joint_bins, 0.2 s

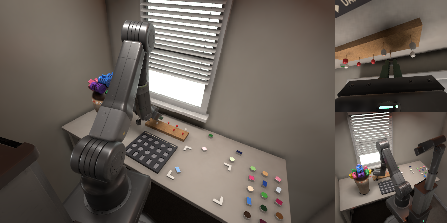R joints 0 54 113 -141 36 -12, 597 -31 63, 63 -37 -68, 51 86 0, 10. Torso joints 433. Base. Camera -204 -259 672, 81 18 -56, 26 -96 6

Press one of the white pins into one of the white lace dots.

131 111 131 145 113 117 0 128 128 128 128
